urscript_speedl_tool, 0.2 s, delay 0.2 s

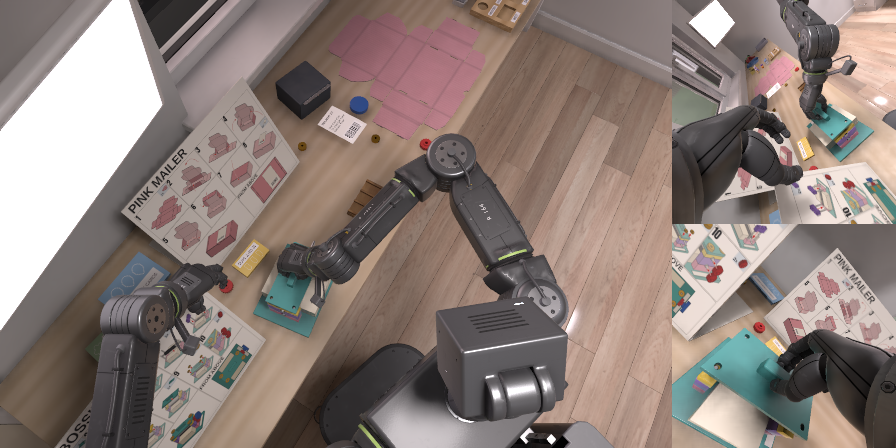R -73 1043 309, 0 100 0, -92 0 39, 10, tips 13 27 104, 19 50 105, 6 50 105, -8 35 47, -18 35 43. L -211 854 212, 0 100 -1, -49 -1 -87, 40, tips 12 -13 104, 20 -66 105, 6 -66 105, -8 -34 55, -18 -33 50. Base. Camera 1178, 2 92 38, 100 -2 0

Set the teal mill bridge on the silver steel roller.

speedl(in_tool([0.001, -0.004, 0.029, 0.00, 0.00, 0.00]), a=5) # right
rq_move(255) # right
set_thumb([0.000, 0.000, 0.000]) # right
set_index([0.000, 0.000, 0.000]) # right
set_middle([0.000, 0.000, 0.000]) # right
set_ring([0.000, 0.000, 0.000]) # right
set_little([0.000, 0.000, 0.000]) # right
speedl(in_tool([0.000, 0.000, 0.000, 0.00, 0.00, 0.00]), a=5) # left
rq_move(129) # left
set_thumb([0.000, 0.000, 0.000]) # left
set_index([0.000, 0.000, 0.000]) # left
set_middle([0.000, 0.000, 0.000]) # left
set_ring([0.000, 0.000, 0.000]) # left
set_little([0.000, 0.000, 0.000]) # left
set_base([0.000, 0.000, 0.00])
